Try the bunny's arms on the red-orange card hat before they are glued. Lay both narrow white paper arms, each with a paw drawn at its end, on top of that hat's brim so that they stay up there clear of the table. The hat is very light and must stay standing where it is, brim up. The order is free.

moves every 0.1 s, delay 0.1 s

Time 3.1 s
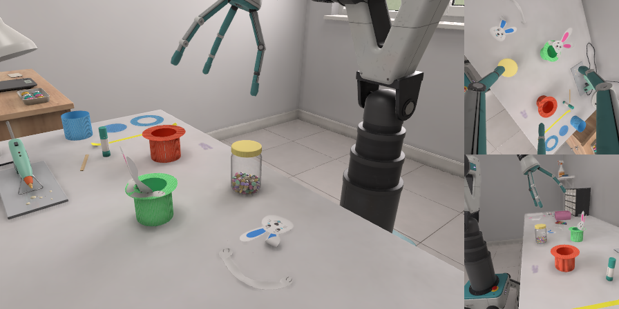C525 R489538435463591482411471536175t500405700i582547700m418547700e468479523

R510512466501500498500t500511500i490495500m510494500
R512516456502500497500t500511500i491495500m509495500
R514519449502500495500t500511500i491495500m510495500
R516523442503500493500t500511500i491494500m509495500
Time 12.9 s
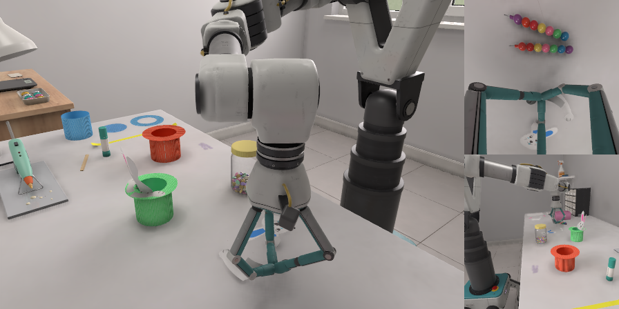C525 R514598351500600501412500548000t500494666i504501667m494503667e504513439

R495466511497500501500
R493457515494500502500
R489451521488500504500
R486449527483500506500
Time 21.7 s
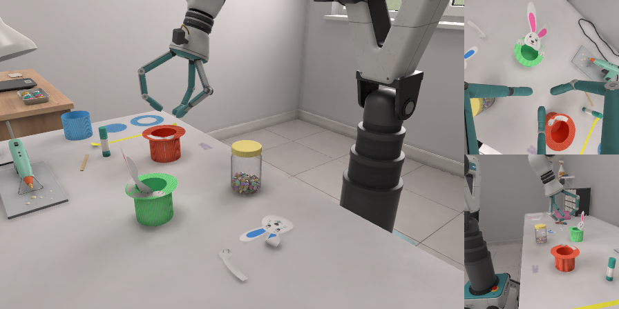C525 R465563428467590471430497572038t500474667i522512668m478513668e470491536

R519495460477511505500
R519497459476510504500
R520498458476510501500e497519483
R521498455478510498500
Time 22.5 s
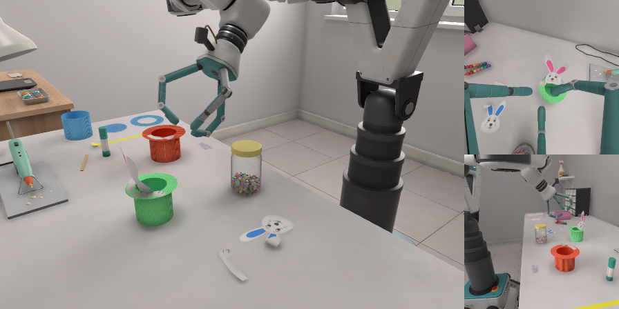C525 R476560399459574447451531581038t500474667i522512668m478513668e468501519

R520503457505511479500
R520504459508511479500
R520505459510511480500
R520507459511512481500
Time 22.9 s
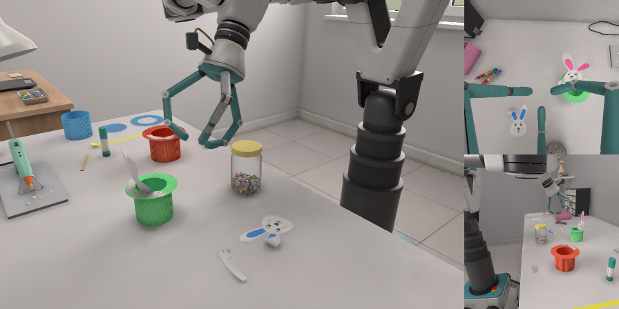C525 R483563386471585456469536588038t500474667i522512668m478513668e468503502

R519509459512512482500
R519512461513513483500
R518517463514513485500
R517522466515514486500
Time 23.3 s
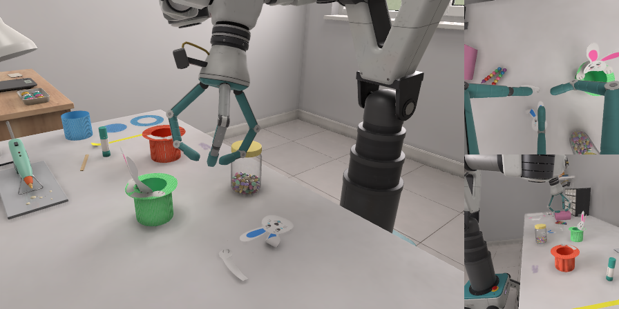C525 R489567374484594471488527596038t500474667i522512668m478513668e472505482

R515529470516513487500
R513534474517512489500
R511538479515509491500
R510539483513507494500
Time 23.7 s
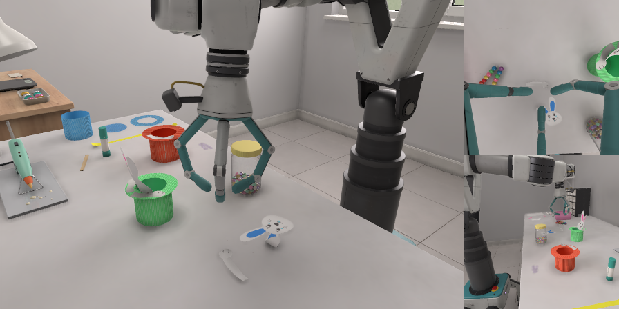C525 R494577366495599490505510599038t500474667i522512668m478513668e481507463

R508536487508504496500
R506530490
R504521493
R502513497
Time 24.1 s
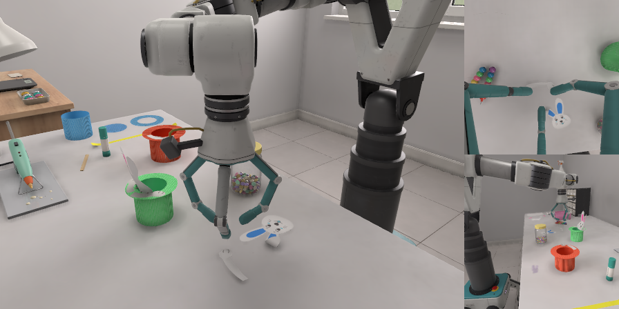C525 R497588362500600500510500600038t500474667i522512668m478513668e490511452

hold
hold
hold
hold
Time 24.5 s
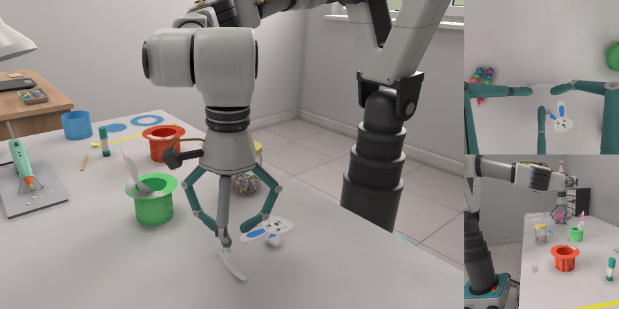C525 R497590362500600500510500600038t500474667i522512668m478513668e491513451

R501507500
R500515500
R500525500501499500500
R500530500
R501531500
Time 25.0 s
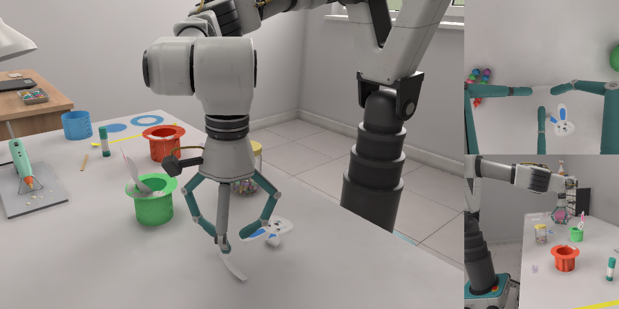C525 R497594362500600500510500600038t500474667i522512668m478513668e492515451

R501527500500499501500
R502520500
R502515500
R501510500
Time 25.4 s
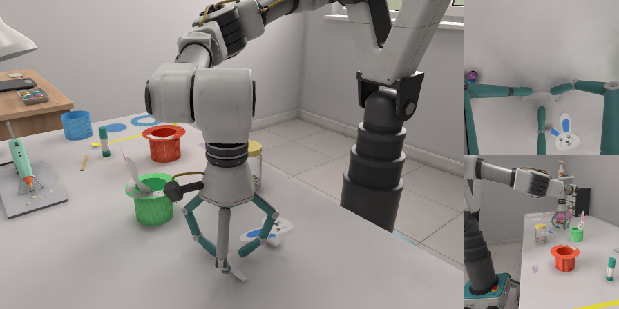C525 R497603362500600500508500600038t500474667i522512668m478513668e494519450

R501507500500500500500
hold
R501502500
hold
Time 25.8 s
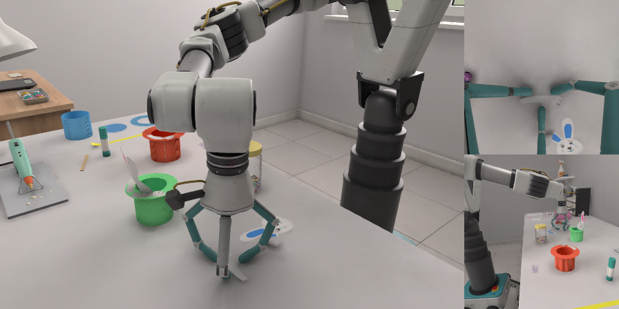C525 R497606362500600500508500600038t500475667i522512668m478513667e494520450

hold
Rt500502501i497499500m502499500
Rt500504501i496498500m504498500
Ri496498500
Rt500504501i496497500m504498500
Rt500504501i496497500m504497500
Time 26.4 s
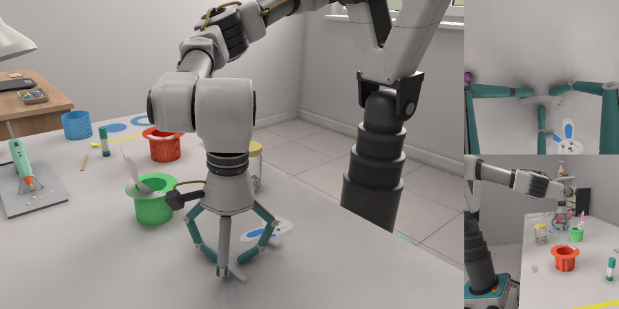C525 R497606362500600500508500600030t500478667i518511667m481511667e495520450

Rt500504501i496497500m504497500
Rt500504501i496498500m504498500
Rt500504501i496498500m504498500
Rt500504501i496498500m504498500
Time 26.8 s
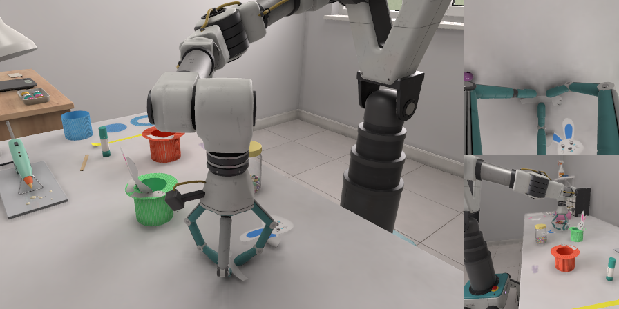C525 R497606362500600500508500600020t500483667i514508667m486508667e495520450

Rt500504501i496498500m504498500
Rt500504501i495498500m504498500
Rt500504501i495498500m505498500
Rt500505500i495497499m505497499
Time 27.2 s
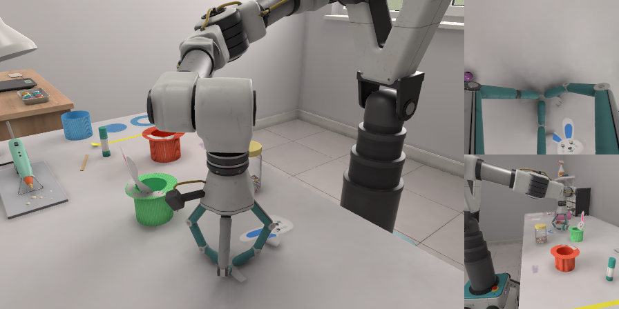C525 R497606362500600500508500600012t500489667i510506668m488506668e495520450

Rt500505500i495497499m505497499
Rt500505500i495497499m505497499
Rt500504500i495498499m505497499
Rt500505500i495498499m501500499
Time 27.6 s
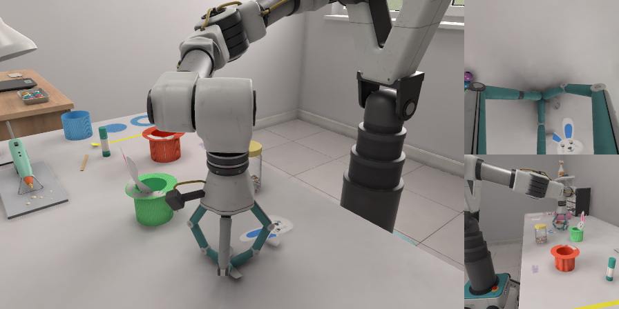C525 R497606362500600500508500600003t500493667i507503668m491505668e495520450

Ri495497499
Rt500505500i495497499
hold
Rt500505500i495497499
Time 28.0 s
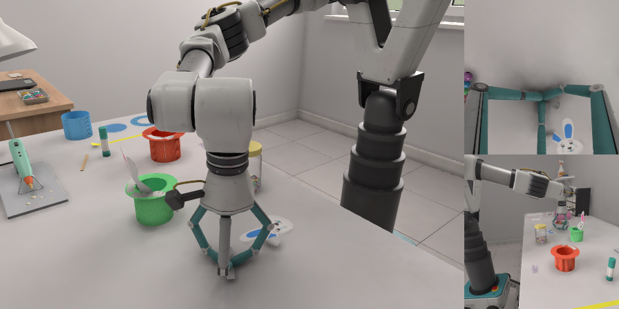C525 R497606362500600500508500600001t500497667i506504669m491505668e495520450

hold
Ri495496499
hold
Rt500502498i497497497m502499499
Rt500505497i494495495m505497497
Rt500507495i491493493m507495495
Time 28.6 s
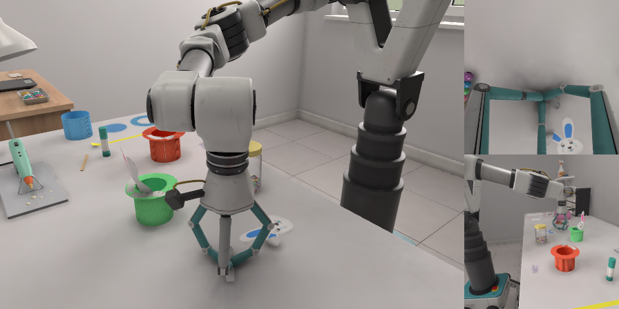C525 R497606362500600500508500600000t500498668i505505669m491505667e495520450

Rm507496496
Rt500507496
R501500501
R501499501
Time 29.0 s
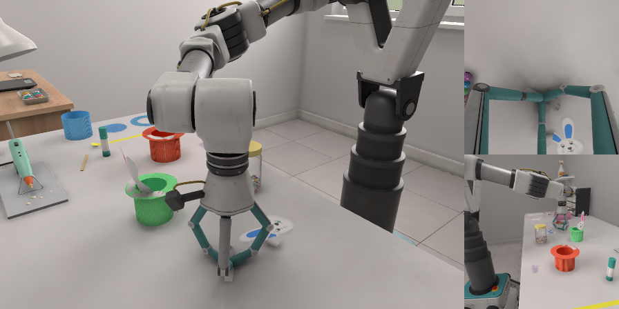C525 R497606362500600500508500600000t500498667i504505668m494504666e495520450

R501498501
R501497501
R501495500
R501492500
R501488500
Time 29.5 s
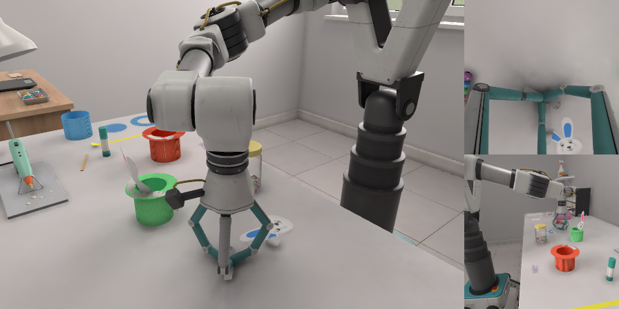C525 R497605362500600500508500600000t500498667i504505668m494504666e494520450

R501484500
R501481500t500506497
R501480500
R502485500
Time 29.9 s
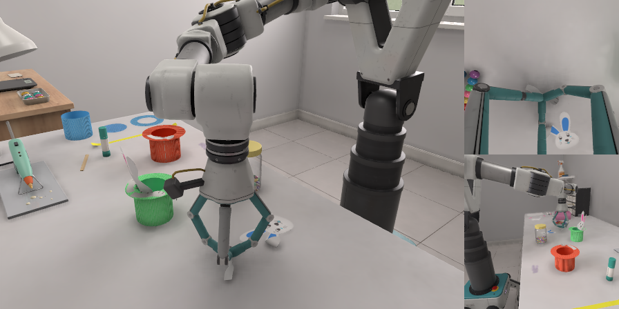C525 R497601362500600500508500600000t500498667i504505668m494504666e493518451

Rt500504497i494494496m503498498
Rt500501499i497496498m500499500
Ri497497498
R501498500
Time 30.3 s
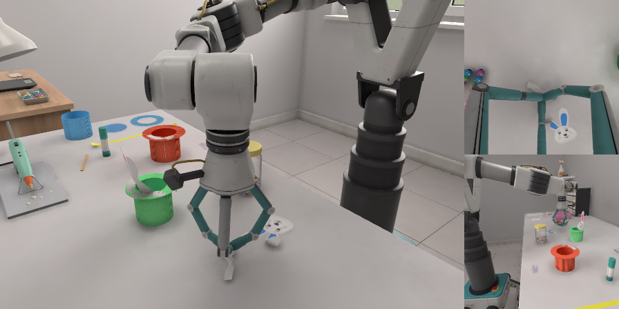C525 R497598362500600500508500600000t500497667i504504668m493504667e492516451

Ri497497498
Rt500501498i498498498
R501495500t500495499i503501499m498502500
R501492500t500485500i512506500m491506501
R501492500t500478501i517509500m486508501
Ri515508501
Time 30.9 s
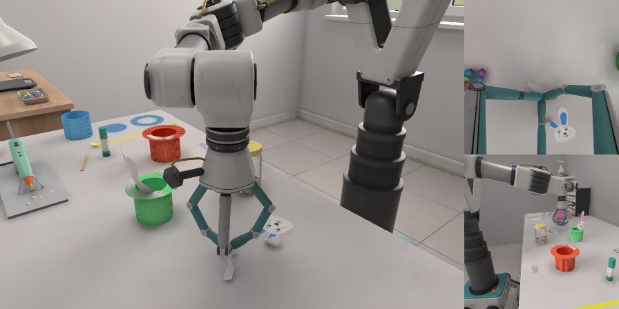C525 R497597362500600500508500600007t500491666i508506667m490506667e492516451

Ri508504500
hold
hold
Rt500501500
Ri500499500
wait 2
R501500500
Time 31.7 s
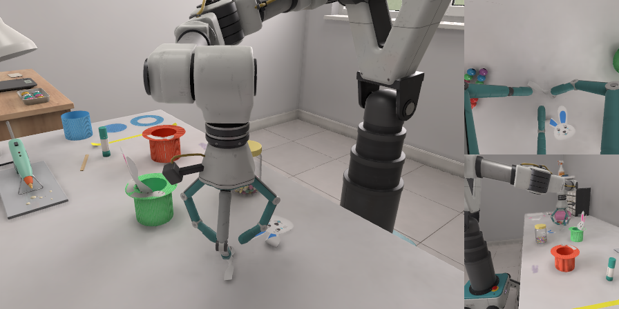C525 R497596362500600500508500600038t500474667i523513668m479512668e492515451

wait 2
R501502499500502500500
R501504497500505500500
R501505496500509500500
R501505496500513500500
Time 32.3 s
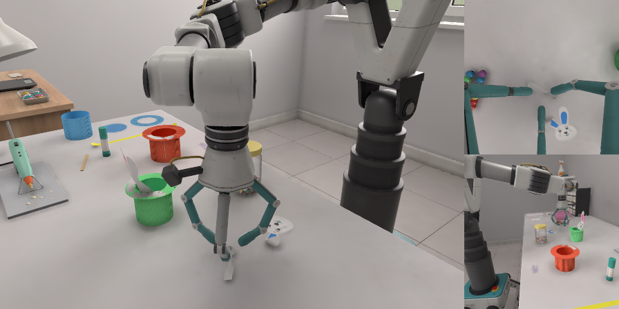C525 R497597362500600500511500599038t500474667i523513668m479512668e492516451

R501505496500516500500
R501506496500519500500
R501507496500520500500
R501507497500520500500
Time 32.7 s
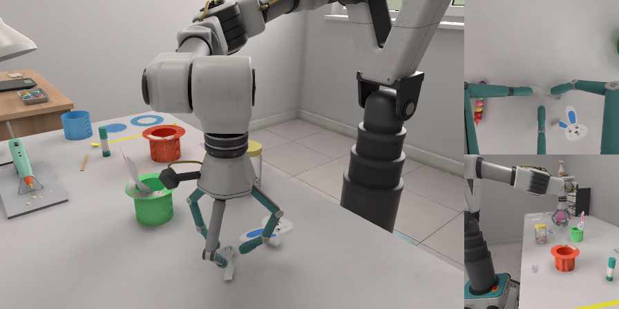C525 R497599360500600500528500596038t500474667i523513668m479512668e494517449

R501507498500519500500
R501507498500517501500
R501509498500513501500
R501511499500509501500
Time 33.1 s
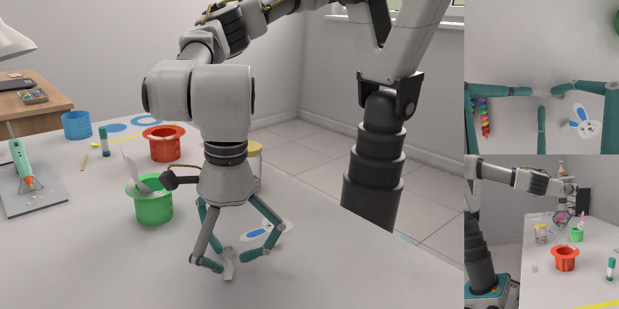C525 R497601360500600500547500588038t500474667i522513668m479512668e495518448

R501512500
R501510500
R501508500
R501506500
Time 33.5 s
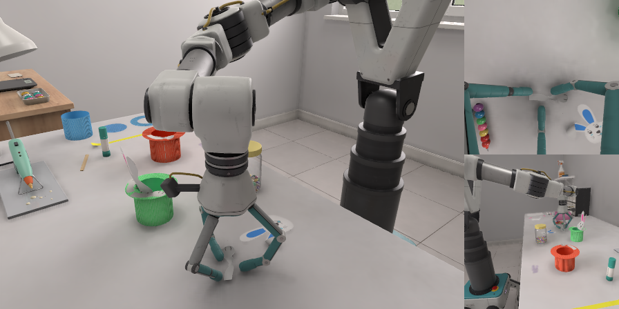C525 R496605359500600500552500585038t500474667i523513668m479512668e496519448

R501504500
hold
hold
Rt500502501i497499500m502499500
Rt500504501i495498500m504498500
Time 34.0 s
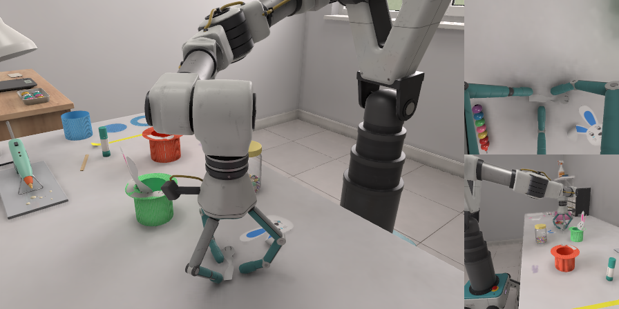C525 R496606359500600500552500585037t500475667i522513668m479512667e497520448

hold
Rt500504501i496497500m504498500
Rt500504501i496497500m504498500
Rt500504501i496497500m504498500
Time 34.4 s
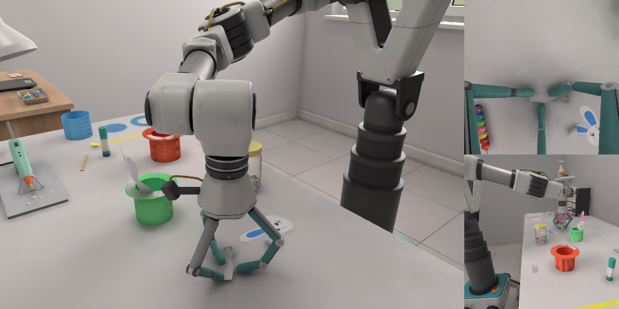C525 R496606359499600500552500585027t500480667i517510667m483510667e497520448

Rt500504501i496498500m504497500
Rt500504501i496498500m504497500
Rt500504501i496498500m504497500
Rt500504501i496498500m504498500
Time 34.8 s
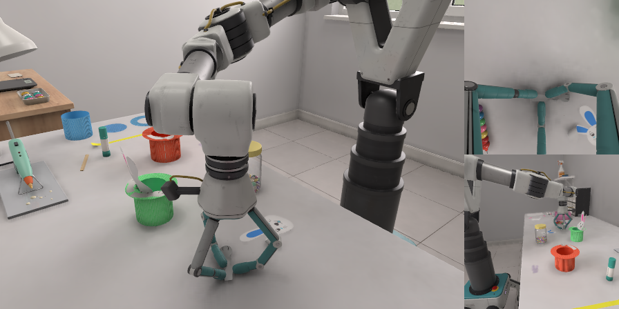C525 R496606359499600500552500585015t500485667i512507667m488507667e497520448

Rt500504501i496498500m504498500
Rt500504501i496498500m504498500
Rt500504501i496497500m504497500
Rt500505500i496497500m504496499
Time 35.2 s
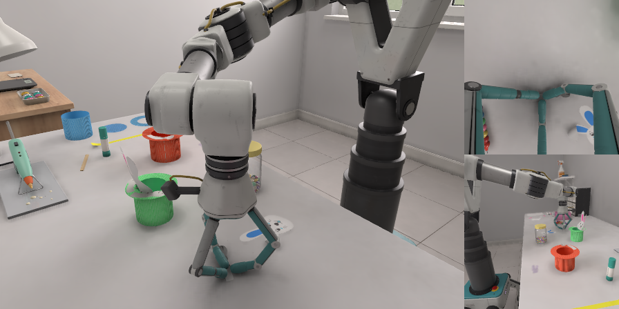C525 R496606359500600500552500585007t500489667i507504667m492506668e497520448

Rt500505500i496497500m504496499
Rt500505500i496498500m504496499
Rt500504501i495498500m504497500
Rt500504501m505497500
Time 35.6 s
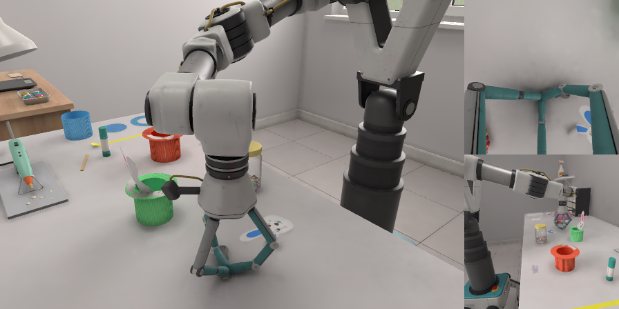C525 R497606359500600500552500585000t500493667i504502668m494504668e497520448

R501503501t500505500i495497499m505497499
Rt500506500i494497499m501499499
Rm501499498
Rt500506499i498499498
Rt500502498i497497497m503497497
Rt500504497i494495496m506495496
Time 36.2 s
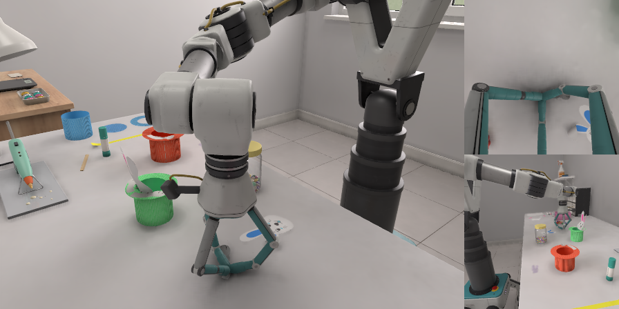C525 R496606359500600500552500585000t500496668i504504669m494505669e497520447

Rt500506496i491493494m509494494
Rt500507496i490493494m510494494
hold
R501501501
R501500501
R501499501
R501498501
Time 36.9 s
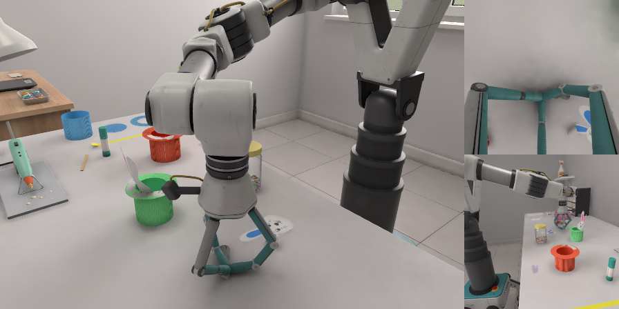C525 R497606359500600500552500585000t500496667i504503668m494504668e497520448

R501496501
R501493500
R501488500
R501484500
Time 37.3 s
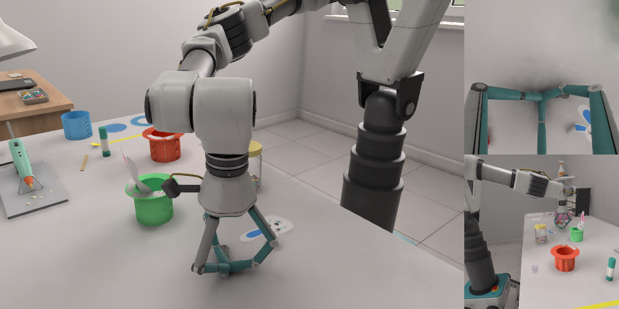C525 R497605359500600500552500585000t500496667i504503668m495504668e496520448

R501481500
R501480500
R501484500
hold
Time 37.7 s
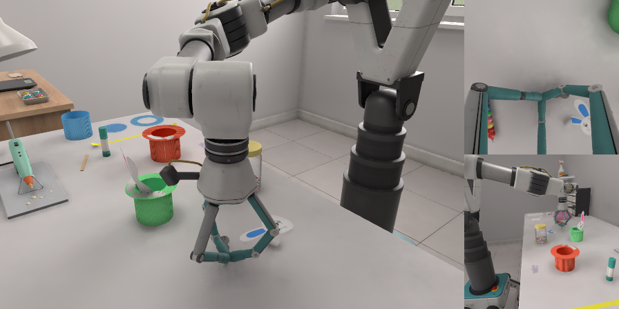C525 R496599359500600500552500585000t500496667i504503668m495504668e495517448

hold
hold
hold
hold
R500490503
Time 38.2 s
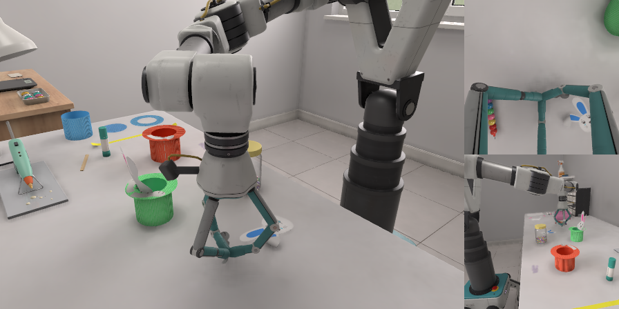C525 R496598359500600500552500585000t500496667i504503668m495504668e495516448

R499481506499500500500
R496468510498501501500
R494459514495501502500
R492453519490502504500
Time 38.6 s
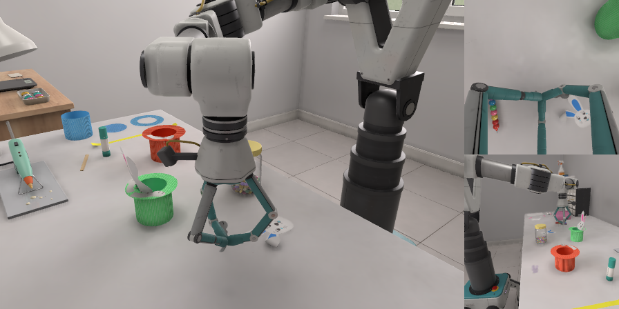C525 R495592361499600499553501585000t500496667i504503668m495504668e492514451

R489451525485504507500
R486454533481506509500
R484460539479508510500
R481467545479508510500e468499577
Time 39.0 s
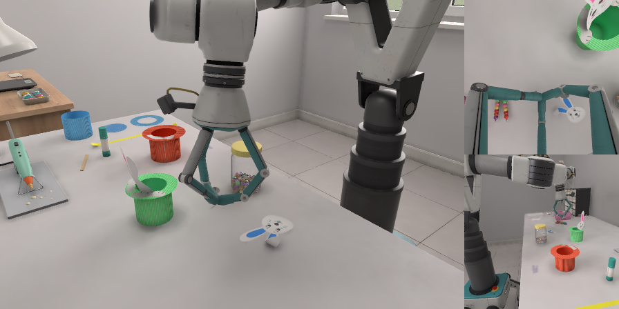C525 R491577368491598483556520581000t500496667i504503668m495504668e481510465

R480475549479508511500
R479481552480509512500
R478485553480509512500
R477488554481509513500
